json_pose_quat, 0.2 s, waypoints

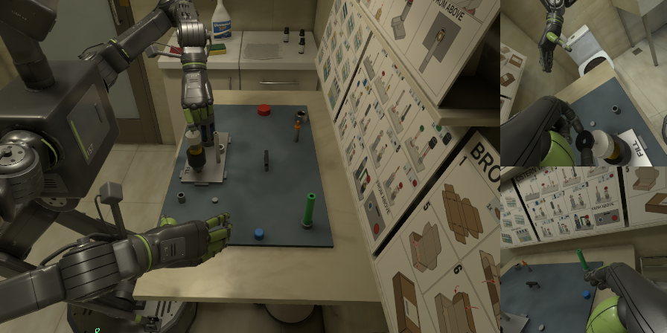R 401 -280 180, -1 82 -57, 100 1 -1, 96, tips 15 -12 123, 21 106 124, 4 106 125, -13 107 122, -28 104 102. L 354 30 182, 1 0 -100, -12 99 0, 13, tips 17 -27 107, 17 -65 108, 6 -45 65, -10 -42 57, -22 -41 52. Base. Camera 518 -675 674, -2 74 -67, 100 2 0
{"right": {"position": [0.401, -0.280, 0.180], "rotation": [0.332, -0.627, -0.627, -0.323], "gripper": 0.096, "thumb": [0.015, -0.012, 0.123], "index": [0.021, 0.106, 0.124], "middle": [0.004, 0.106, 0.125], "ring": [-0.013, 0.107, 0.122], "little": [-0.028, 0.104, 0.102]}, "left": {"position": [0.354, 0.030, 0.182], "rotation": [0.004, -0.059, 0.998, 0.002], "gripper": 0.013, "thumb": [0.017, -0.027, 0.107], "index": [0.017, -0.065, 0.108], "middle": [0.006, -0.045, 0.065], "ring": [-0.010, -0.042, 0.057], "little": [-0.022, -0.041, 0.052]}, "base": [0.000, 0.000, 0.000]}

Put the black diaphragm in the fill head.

{"left": {"position": [0.349, 0.029, 0.172], "rotation": [0.003, -0.076, 0.997, 0.002], "gripper": 0.000, "thumb": [0.018, -0.029, 0.105], "index": [0.019, -0.061, 0.107], "ring": [-0.011, -0.042, 0.057], "little": [-0.021, -0.040, 0.053]}}
